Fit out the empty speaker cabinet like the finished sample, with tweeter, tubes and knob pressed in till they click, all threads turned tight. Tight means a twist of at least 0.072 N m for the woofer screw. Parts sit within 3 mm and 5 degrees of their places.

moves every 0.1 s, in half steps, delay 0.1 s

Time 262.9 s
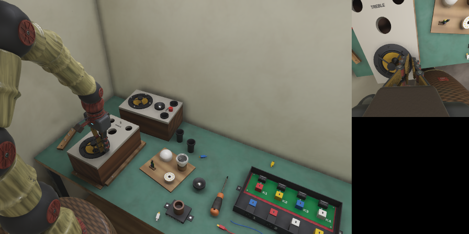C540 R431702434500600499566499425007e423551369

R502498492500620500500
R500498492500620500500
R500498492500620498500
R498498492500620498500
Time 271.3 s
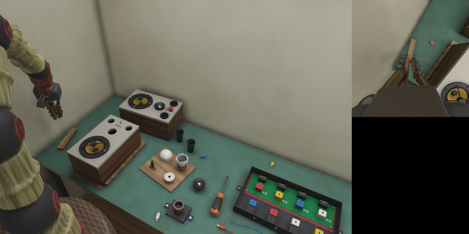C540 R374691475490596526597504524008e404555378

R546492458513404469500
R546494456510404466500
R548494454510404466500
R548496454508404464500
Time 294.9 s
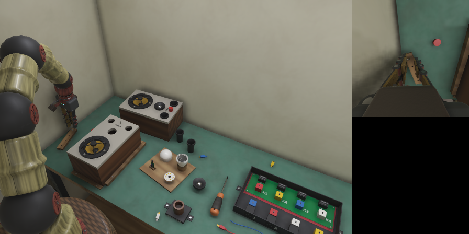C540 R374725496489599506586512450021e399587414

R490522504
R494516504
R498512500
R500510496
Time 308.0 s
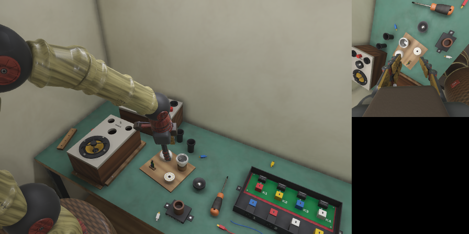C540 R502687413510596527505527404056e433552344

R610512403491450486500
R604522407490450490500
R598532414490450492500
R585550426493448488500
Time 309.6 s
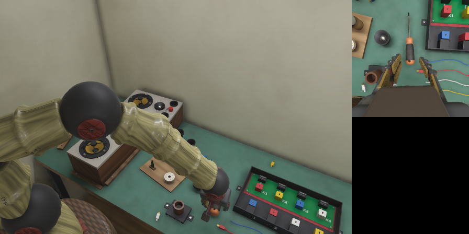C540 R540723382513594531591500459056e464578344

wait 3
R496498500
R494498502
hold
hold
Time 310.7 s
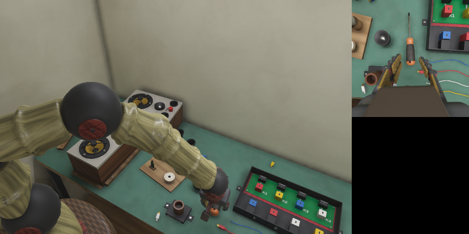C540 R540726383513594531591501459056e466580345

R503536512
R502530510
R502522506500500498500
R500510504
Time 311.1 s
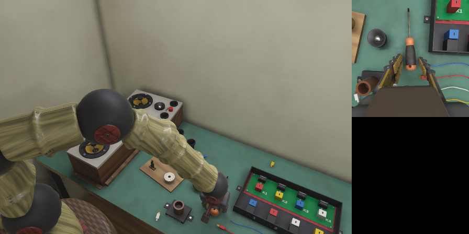C540 R541733385513594531591501458050e469584346

hold
hold
R496496500500500500460
R498498500500500500460
R498498500500500500460
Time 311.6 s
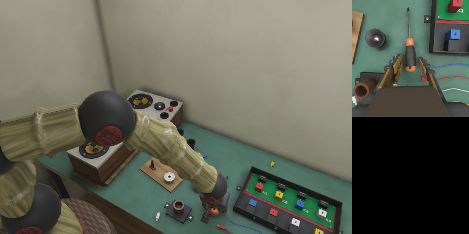C540 R541734386514594531591500458050e469586347

hold
R496496498500500500460
R496496498500500500460
R498496500500500498466
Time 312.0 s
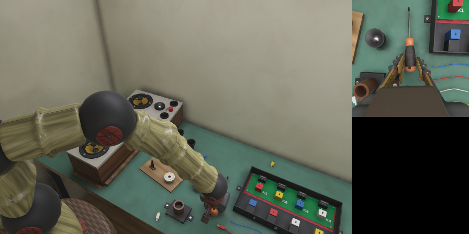C540 R541734386514594531591500458033e470586347

hold
R498496500
hold
hold
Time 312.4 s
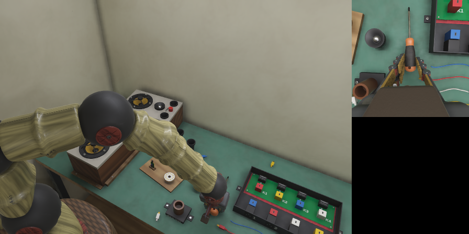C540 R541734386514594531591500458033e469586347

hold
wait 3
R498476500
R496452500
R496426500502502502500
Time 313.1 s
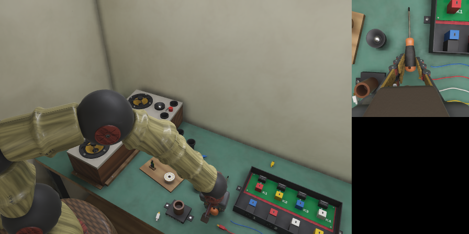C540 R541730386515594531591499458032e467583346

R492414502502504506500
R486404507501512512500
R475398515501520520500
R469392521501524528500
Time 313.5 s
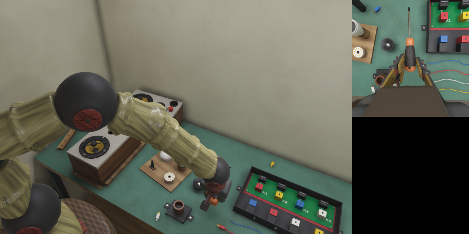C540 R539714387511594531588505453032e463574345

R467390523501526530500
R465394524501528530500
R461402528503526528500
R457412530503524526500
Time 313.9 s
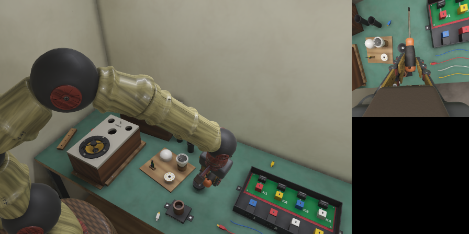C540 R532691392497595530573523436032e455561345

R453424532501522524500
R444436536501520522500
R436444541503520524500
R426450549503524526500
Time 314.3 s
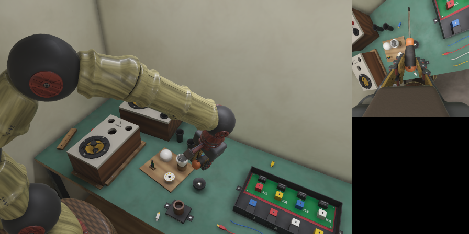C540 R521677400487594532558533426032e448555344

R417454556503528528500
R409460562503530532500
R407462566502530534500
R409462568504532534500
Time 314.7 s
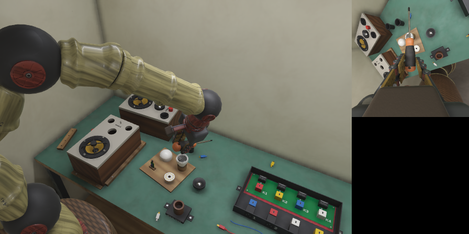C540 R504669412475590536533543416032e442552345

R409462570504532536500
R411462572504534538500
R413460574504536538500
R415460574504538538500
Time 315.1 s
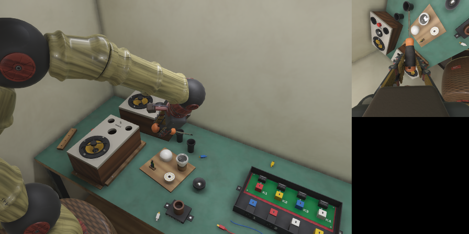C540 R486662427464582545501548412032e437550346

R417458574504538540500
R421458575504538542500
R427460575504538542500
R431464571504540542500
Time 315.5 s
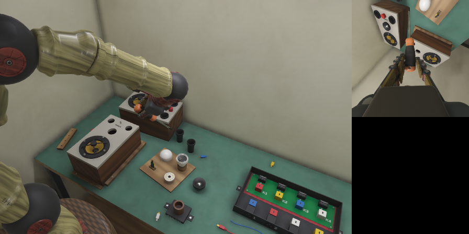C540 R472656441457572555469545417032e434549346

R435468567504540542500
R439470563504540542500
R441474559502540540500
R445478556502538540500
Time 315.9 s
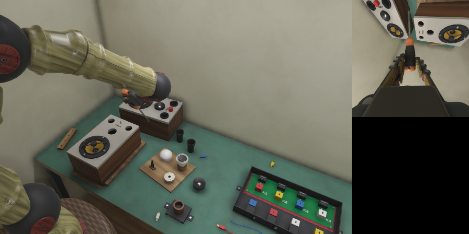C540 R457649457457557570432530433032e430548345

R450484550504538538500
R462496540504534534500
R475510529503528530500
R491530518501524526500
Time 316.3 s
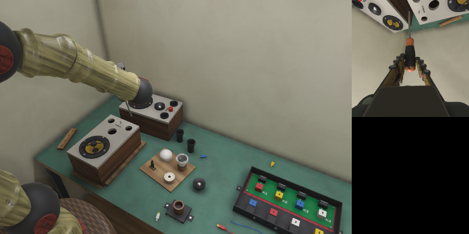C540 R449649465462547579415515450032e427549345

R506542510501522522500
R514544503501518518500
R516534497501514514500
R510518496
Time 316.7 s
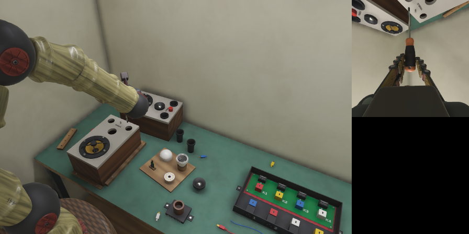C540 R450658467467541585407501464032e431553350

Re491524488
hold
hold
hold
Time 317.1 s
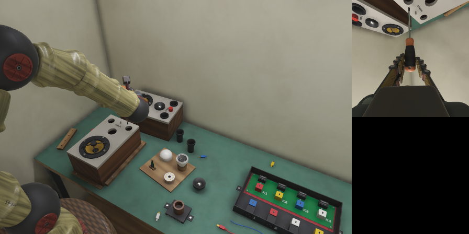C540 R451659467468541585407500464032e430555350

Re496510494
hold
R502496494
R504496494
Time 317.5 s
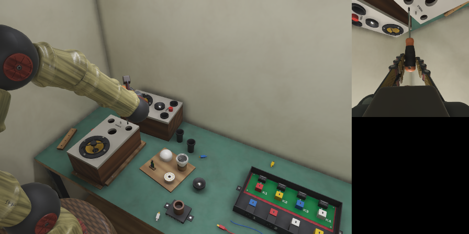C540 R451659467468541585407500464032e430555350

hold
hold
hold
R500516496
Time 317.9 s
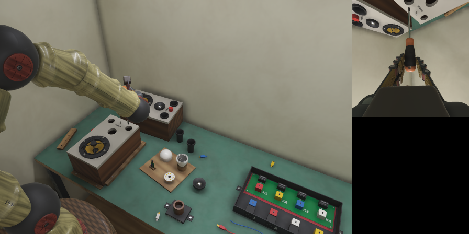C540 R451659467468541585407500464032e431555350

R500540496
R500570496
R500588496
R502596496
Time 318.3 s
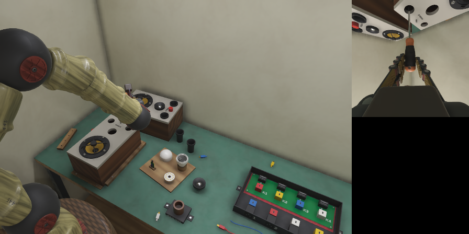C540 R451670467467541585407500464032e434558354

R502590494
R500568494500502500500
R500546494
R498530496
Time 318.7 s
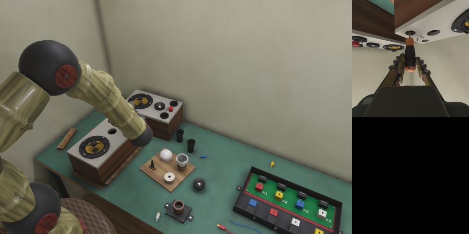C540 R451687467468540586406500465032e441568364

R500524496
R500522496
R502518498
R500510498
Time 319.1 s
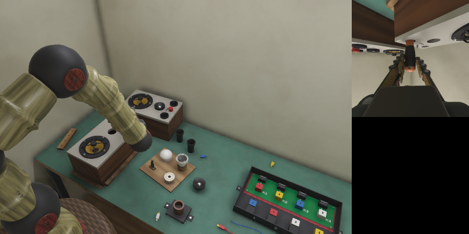C540 R451693467468541586406500465032e444572368

hold
R500496496
hold
hold
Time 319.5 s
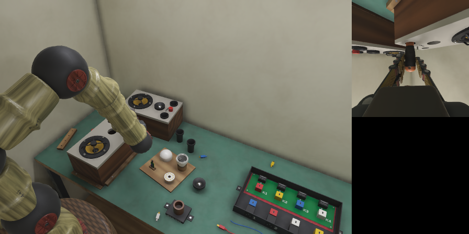C540 R451694467468541586406500465032e444573368

hold
R500496498500500500532
hold
Re493516486
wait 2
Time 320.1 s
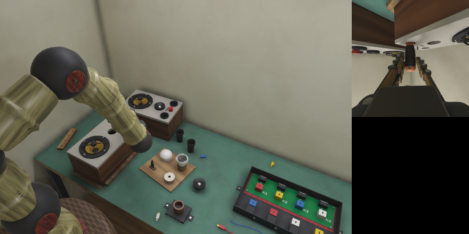C540 R451694467468541585406500465042e443573367

hold
hold
hold
hold
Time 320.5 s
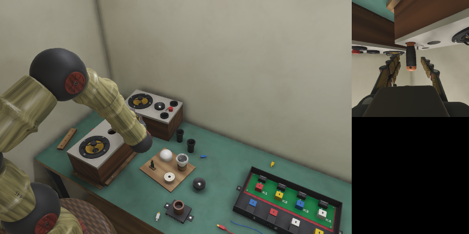C540 R451694467468541585406500465065e444573367

R500496496
R500498496496500498500
R500498498488500495500
R498500502476500491500e480474493
R498502502466500488500
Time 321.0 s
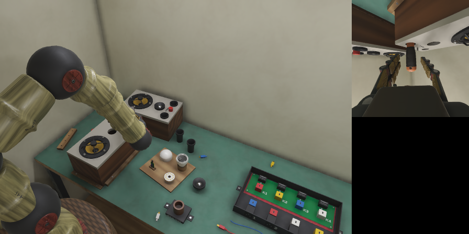C540 R451694467469546583406500465065e443572366

R498502502461500486500
R498502502457500484500
R498502504453500482500
R500504502453500482500
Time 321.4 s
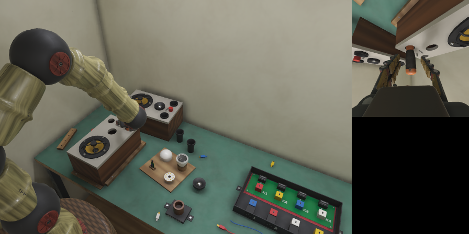C540 R450695468475571566406499465065e438563367

R500504502455500482500
R498504502459500484500
R498502502463500486500
R498502498464498488500
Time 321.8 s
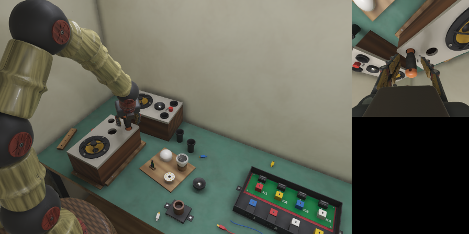C540 R450697469485590541406500465065e437553377

R498502498464498488500
R498502498465500486500
R500502496465500486500
R500502496467500486500
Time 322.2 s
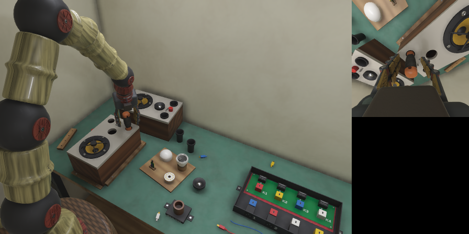C540 R450697470494599515406499465065e434552389

R502502496472500489500
R502500496478500491500
hold
hold
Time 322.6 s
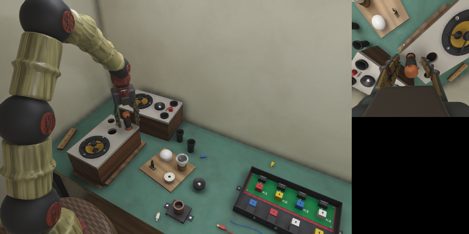C540 R450698470500600499406500465065e433555395

hold
hold
hold
R496498498
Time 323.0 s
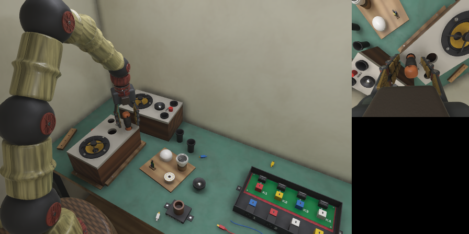C540 R450698469500600499406500465065e433555395

hold
hold
hold
R498494500498500500482
R498494504496500500460
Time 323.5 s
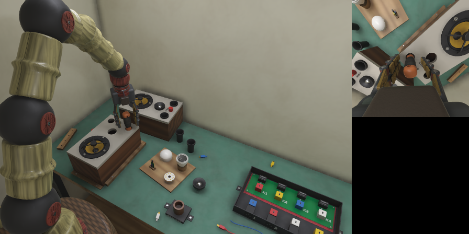C540 R450698469500600499407500465065e432555395

R498496502498500500460
R500498498500500500460
R500496496500500500460
R500496496500500500460
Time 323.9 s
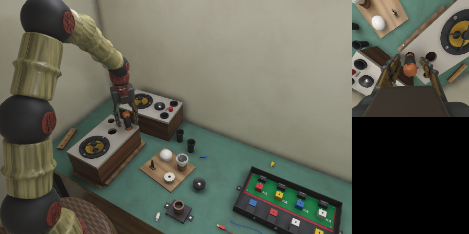C540 R449698470500600498407499465054e432556396

R500498498500500500460
R500498498500500500460
hold
hold
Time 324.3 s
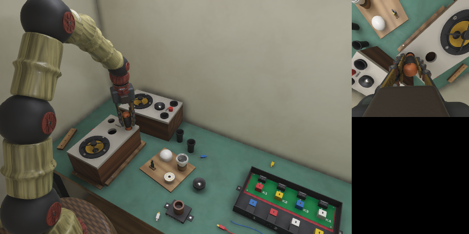C540 R449698470500600497407499465032e432556397

hold
hold
hold
R500482498
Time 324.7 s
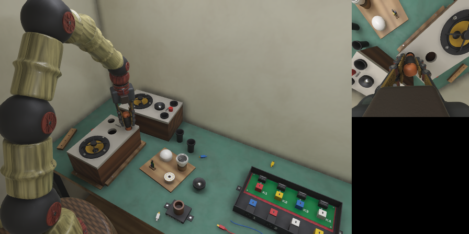C540 R449698470501600497406499465031e432556397

R500464498
R500438498
R500420496
R500406494502500500500
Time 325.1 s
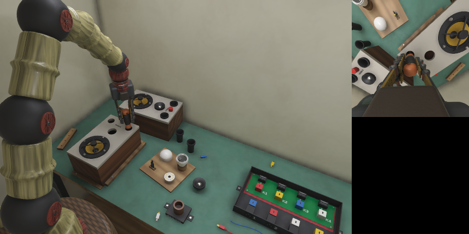C540 R449690471501600497407500464031e431552391

R502404494
R502410494
R502424496500500502500
R500444496
